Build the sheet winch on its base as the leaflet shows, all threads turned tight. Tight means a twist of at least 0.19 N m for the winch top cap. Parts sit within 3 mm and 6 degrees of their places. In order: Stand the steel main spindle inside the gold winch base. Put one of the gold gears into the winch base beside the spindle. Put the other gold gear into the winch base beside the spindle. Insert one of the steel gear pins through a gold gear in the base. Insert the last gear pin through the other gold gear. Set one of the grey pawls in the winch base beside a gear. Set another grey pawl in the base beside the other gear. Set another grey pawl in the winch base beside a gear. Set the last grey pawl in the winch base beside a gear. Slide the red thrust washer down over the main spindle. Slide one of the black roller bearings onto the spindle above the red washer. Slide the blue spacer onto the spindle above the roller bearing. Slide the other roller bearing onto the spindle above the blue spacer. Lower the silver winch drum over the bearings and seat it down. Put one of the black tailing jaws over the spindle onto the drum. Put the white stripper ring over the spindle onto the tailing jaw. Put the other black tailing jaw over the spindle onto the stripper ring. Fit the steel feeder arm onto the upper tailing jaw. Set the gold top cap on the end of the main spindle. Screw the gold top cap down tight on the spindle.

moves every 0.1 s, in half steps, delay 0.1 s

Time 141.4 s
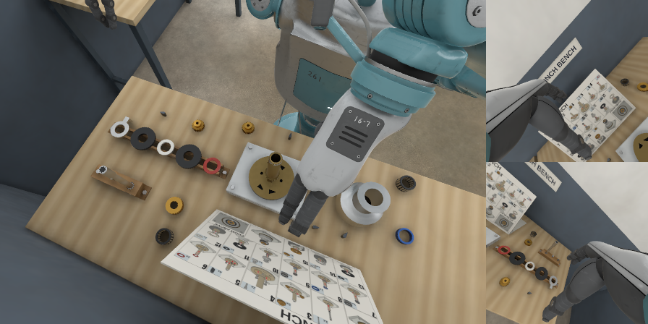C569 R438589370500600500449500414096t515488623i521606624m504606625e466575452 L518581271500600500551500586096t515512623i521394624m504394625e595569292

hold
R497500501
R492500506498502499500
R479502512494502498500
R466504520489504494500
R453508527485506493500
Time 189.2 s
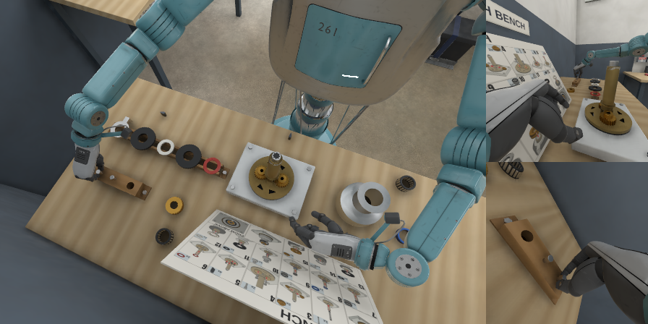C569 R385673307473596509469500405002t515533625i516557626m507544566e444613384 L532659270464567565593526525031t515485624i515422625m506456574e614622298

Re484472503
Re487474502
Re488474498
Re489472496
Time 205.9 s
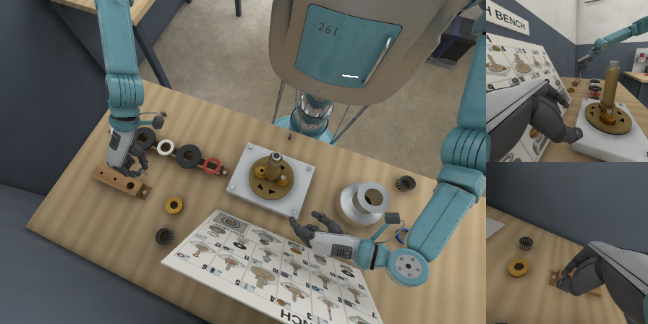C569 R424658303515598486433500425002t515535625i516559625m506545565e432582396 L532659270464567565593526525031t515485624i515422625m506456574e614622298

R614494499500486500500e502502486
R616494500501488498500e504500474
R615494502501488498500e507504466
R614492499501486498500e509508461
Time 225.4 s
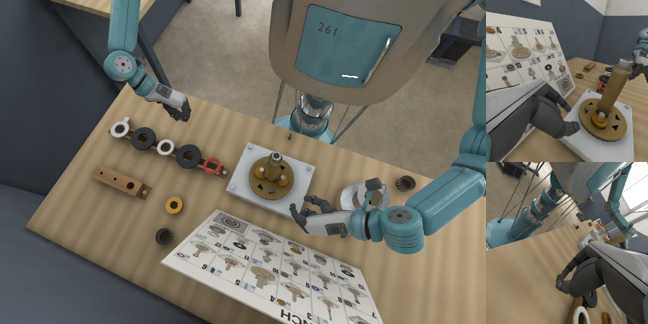C569 R447671350502598482598494481005t516533624i515562625m507544571e434594421 L531659279468572562587497549014t515474624i515433626m507456574e627625300

R598488444498496493500
R598486444498496493500e503530457
R598486444499496491500e505530451
R598486444499496491500e509536446
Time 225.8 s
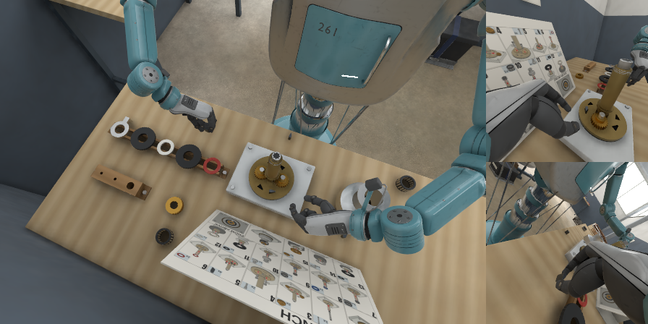C569 R468669338508598482598489484005t516533624i515562625m507544571e435600414 L531659279468572562587497549014t515474624i515433626m507456574e627624300

R598488444499496491500e513538441
R598486444499496491500t499503500m500500499
R598486444499496491500
R598488446499496491500
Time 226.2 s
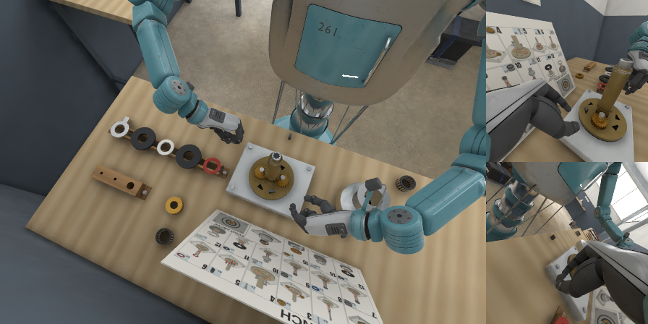C569 R486666328514597482598484487005t516533624i515562625m507544571e438608401 L531659279468572562587497549014t515474624i515433626m507456574e627624301

R593488448499496491500
R577488456498498493500
R559494467497498495500
R536506480499498497500
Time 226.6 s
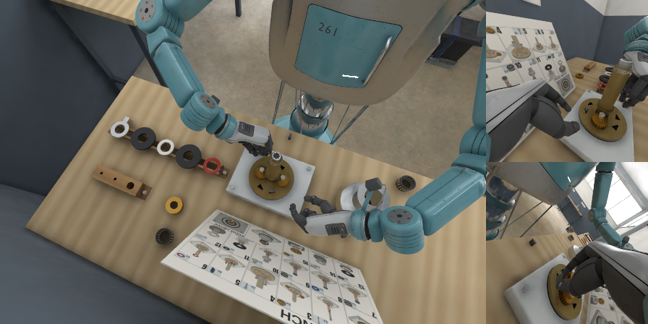C569 R508663316520596482597478490005t515533625i515562625m507544571e444615387 L531659279468572562587497549014t515474624i515433626m507456574e627624301

R520516490
R508520496
R503518499
hold
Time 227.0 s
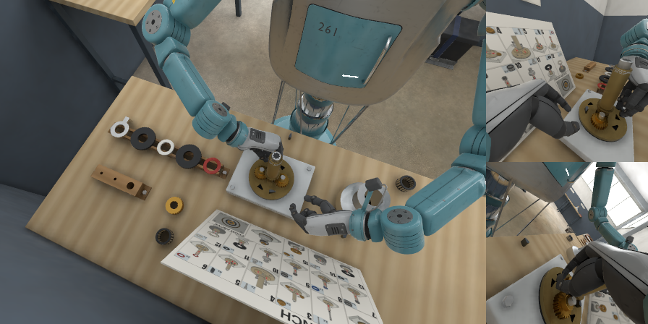C569 R514666313522596481597476491005t515533625i515562625m507544571e447618383 L531659279468572562587497549014t515474624i515433626m507456574e627624301

hold
hold
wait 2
R500502500
R500504500500498500500
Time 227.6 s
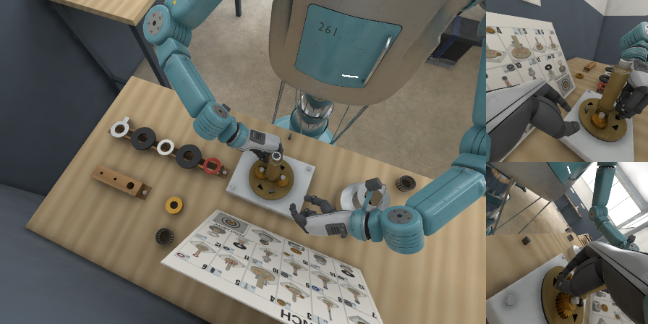C569 R514667313522596481597476491005t515533625i515562625m507544571e447618383 L531659279468572562587497549014t515474624i515433626m507456574e627624301

R500506500e500496494
R500508500
R498508499501500504500
R498504499503500511500
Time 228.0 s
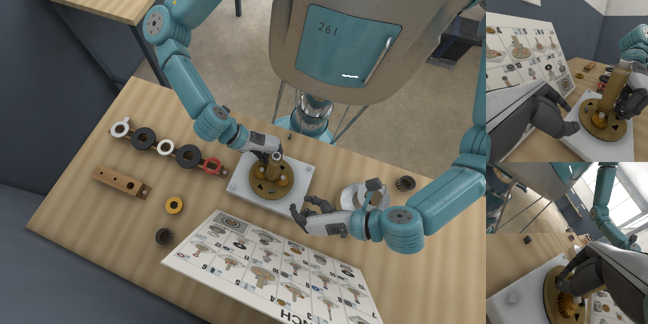C569 R513668313522596482597477492005t515533625i515562625m507544571e447618383 L531659279468572562587497549014t515474624i515433626m507456574e627624301

R498500499502500520500
R504500501502498526500
R506500500502500526500
R509502499503500522500
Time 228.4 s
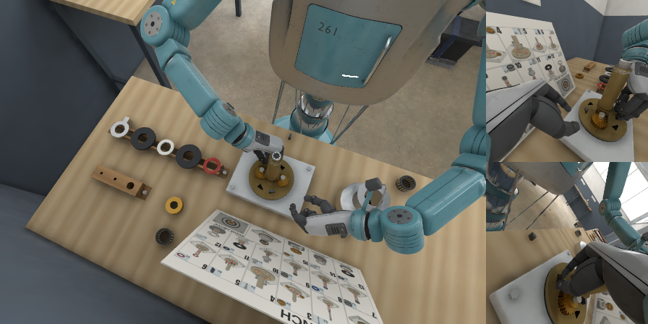C569 R513669313507598483599491492005t514533625i515562625m507544571e447616380 L531659279468572562587497549014t515474624i515433626m507456574e627624301

R506504500501500515500
hold
R500502500
R500502500500500500500
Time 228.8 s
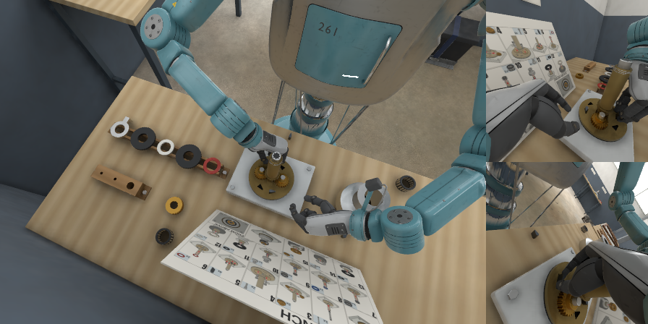C569 R514669313498599484600501492005t514533625i515562625m507544571e448615376 L531659279468572562587497549014t515474624i515433626m507456574e627624301

Rt501503499
hold
hold
hold
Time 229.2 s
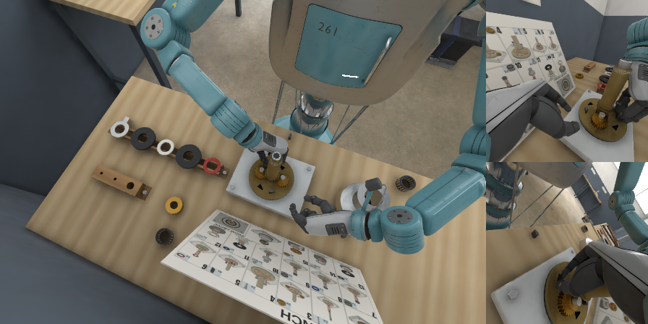C569 R514670313498599484600501492005t515533625i515562625m507544571e448615376 L531659279468572562587497549014t515474624i515433626m507456574e627624301

Rt500502500i500499500 L506500489
Rt499500500i500499500 L516502478
Rt500499500i500501500 L527504462501500503500
R500498500t500498500i500502500 L535504450503500503500
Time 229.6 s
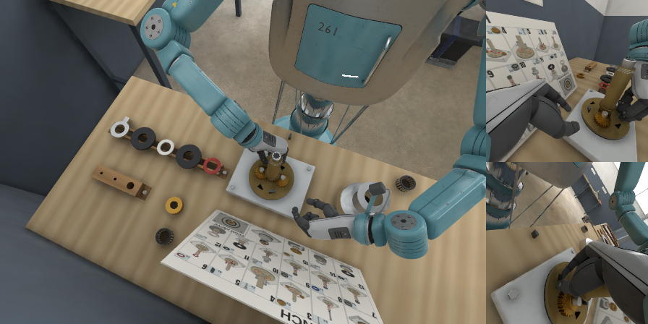C569 R514670313498599484600501492006t514532625i515562626m507544571e448615376 L533659276468572562587497549014t515474624i515433626m507456574e627624300

Rt500498500i500503500 L537504445503498503500
R500496500t500497500i500503500 L536504449501498503500
R501484503t501495500i500503500m500500502 L527504462
R504468508502498501500 L519502475
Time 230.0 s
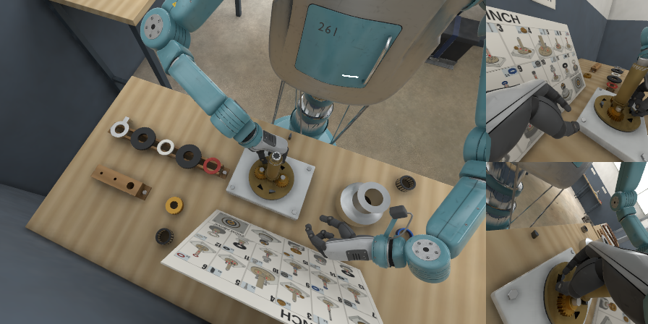C569 R514669313498599484600501492010t514530625i515565625m507544571e448615376 L540660265466570563587498550014t515474624i515433626m507456574e626622299

R510452520504492501500m500500502 L508500488500500500500
R517440531508480501500m500500502
R522446535515464501500 L500500500
R524458529523450501500
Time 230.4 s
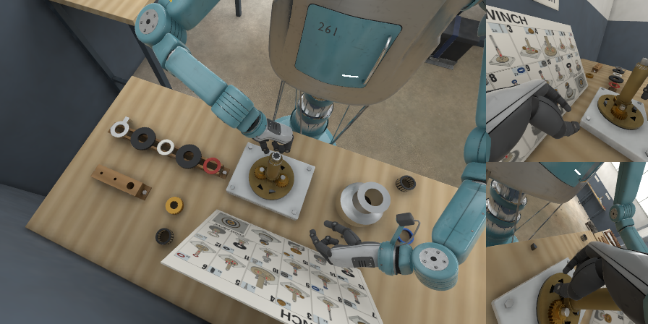C569 R516658318499599488600501502014t515526625i515567625m507543573e447611375 L542660263465569563587498550014t515474624i515433626m507456574e626621298

R525472525526442504500
R525484525525440506500
R525498525524440510500
R527510526522440511500e560492431
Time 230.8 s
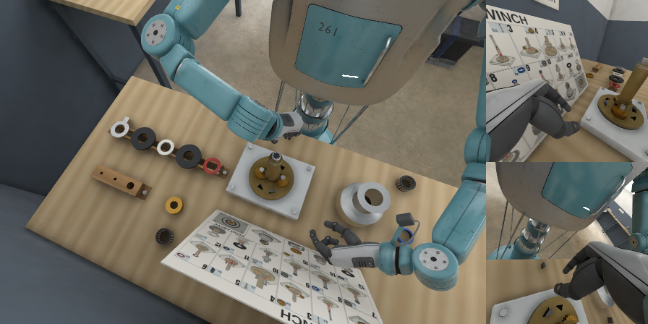C569 R521653324497600505591501543014t515526625i515567625m507543574e453608362 L542660263466570563587498550014t515474624i515433626m507456574e626621298

R527524528520440515500
R527534528520440517500
R529546528517442518500
R529554528513444519500e582506455
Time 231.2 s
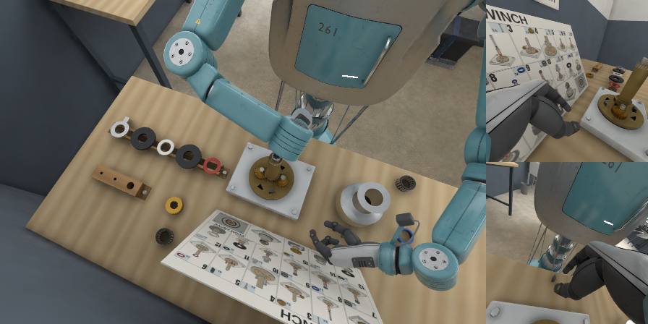C569 R527659330482597515563500577014t515526625i515567625m507543574e468608349 L542660263466570563587498550014t515474624i515433626m507456574e626621298

R524554524509452518500e574496461
R519548519508462515500e566500473
R511542512505476510500
R504534506501488504500
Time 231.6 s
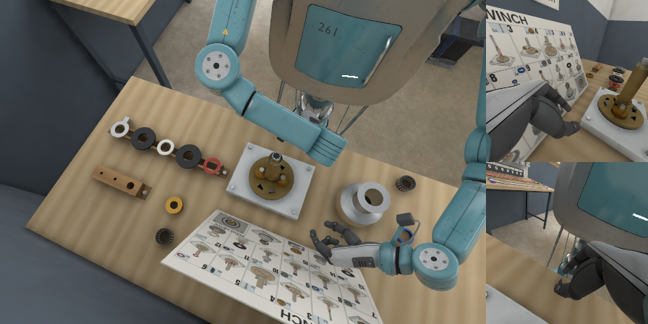C569 R531669335466593513535500594014t515526625i515567625m507543574e483609341 L542660263466570563587498550014t515474624i515433626m507456574e626621298

R501520503
hold
hold
hold
hold
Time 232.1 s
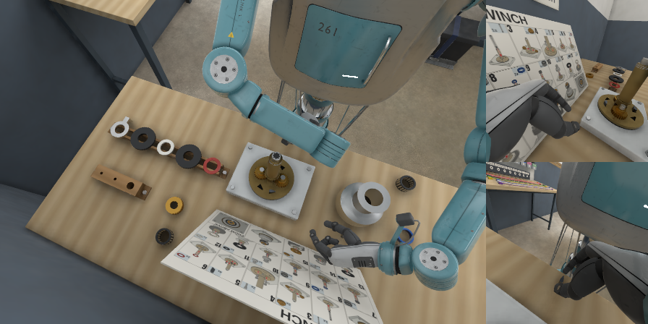C569 R531673336464593512533500595014t515526625i515567625m507543574e487611341 L542660263466570563587498550014t515474624i515433626m507456574e626621298

R504510508500496500500t500499500i500501500
R510520516500490500500
R510526516
R505528510500496500500
R501520504500498500500
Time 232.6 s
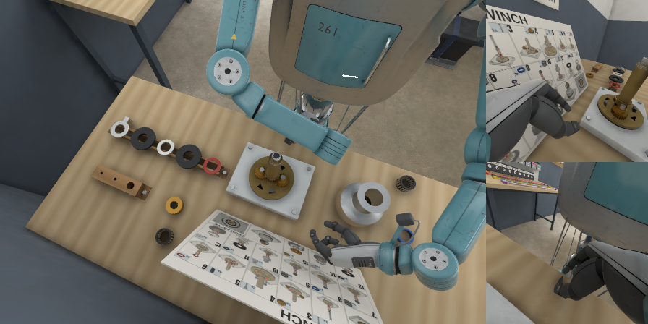C569 R532676338464593510528500596015t515526625i515568626m507544574e488613342 L542660263466570563587498550014t515474624i515433626m507456574e626621298

hold
hold
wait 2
Rt500507500i500495500
hold
